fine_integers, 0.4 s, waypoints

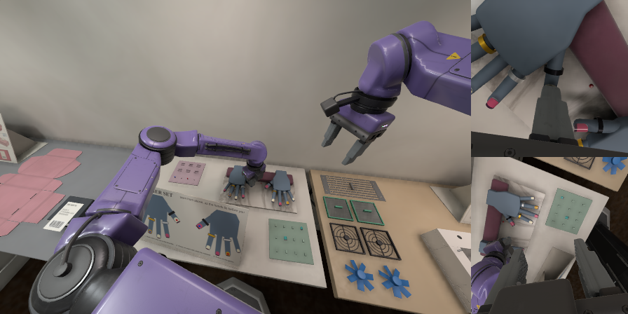R 498 -96 423, 0 0 -100, -71 -71 0, 60. L 547 128 78, 0 1 -100, 83 -55 0, 0. Base. Camera 124 32 707, 63 27 -73, 40 -92 0
49774,-9650,42284,28997,-11984,-52,6000,54670,12817,7808,-27677,-14808,-95,0,0,0,0

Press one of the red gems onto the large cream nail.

49782,-9648,42280,28998,-11983,-52,6000,54680,12814,7009,-27679,-14807,-95,0,4,-1,-1
